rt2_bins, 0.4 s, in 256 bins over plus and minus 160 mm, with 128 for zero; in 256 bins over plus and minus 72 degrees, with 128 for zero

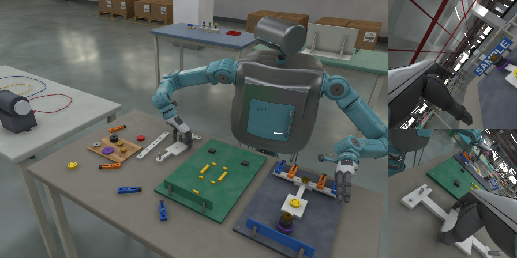R 354 -350 14, 0 0 -100, 27 96 0, 45, tips 15 5 124, 15 88 125, 6 43 74. L 571 290 107, 70 8 -71, -71 12 -69, 96, tips 15 12 123, 21 -106 124, 4 -106 125. Base. Camera 1366 96 748, -80 -31 -51, -37 93 2

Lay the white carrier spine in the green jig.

0 128 128 133 128 128 128 185 129 155 124 130 102 123 128 128 125 128 128 128 128 128 128 0 128 128 128 128 128 128 128 128 128 128 128 128
